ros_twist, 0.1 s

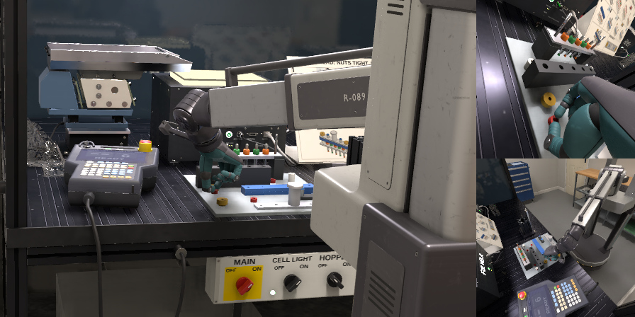R 751 183 18, -1 0 -100, 64 -77 0, 0, tips 17 36 105, 19 58 104, 6 33 78, -8 29 71, -17 30 62. Base. Camera -886 638 509, 93 -29 -23, -28 -96 6

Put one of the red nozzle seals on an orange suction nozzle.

twist: {linear: {x: 0.107, y: -0.047, z: 0.126}, angular: {x: 0.00, y: -0.01, z: 0.43}}
gripper: {position: 0.000}
thumb: {thumb_x: 0.004, thumb_y: -0.016, thumb_z: 0.006}
index: {index_x: -0.004, index_y: 0.011, index_z: 0.007}
middle: {middle_x: -0.004, middle_y: -0.002, middle_z: -0.012}
ring: {ring_x: 0.001, ring_y: -0.003, ring_z: -0.011}
little: {little_x: 0.000, little_y: 0.000, little_z: 0.000}
cmd_vel: {linear: {x: 0.000, y: 0.000}, angular: {z: 0.00}}
